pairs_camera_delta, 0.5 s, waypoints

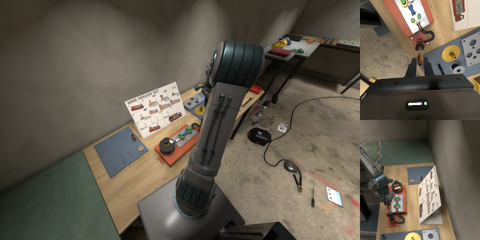R 172 -91 763, 0 68 73, -34 -69 64, 19. Base. Camera 764, 0 -68 -73

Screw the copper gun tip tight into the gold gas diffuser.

position x=+0 y=+1 z=+1 rotation rx=+0.0 ry=+2.7 rz=+2.9 grip=-11 | base forward=+0 left=+0 turn_left=+0.0
